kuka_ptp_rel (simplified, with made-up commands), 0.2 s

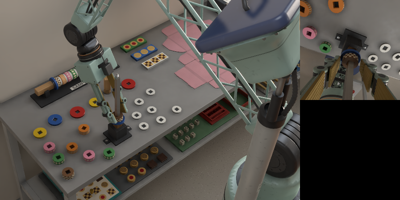R joints -12 47 107 -2 53 -2, 626 114 127, -42 -11 -90, 26 -97 0, 54. Torso joints 151. Base. Camera -367 886 1463, 51 -48 -71, -65 -76 4

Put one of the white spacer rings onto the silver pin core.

PTP_REL {A1 0.08, A2 0.16, A3 -1.17, A4 -0.02, A5 1.00, A6 -0.08}
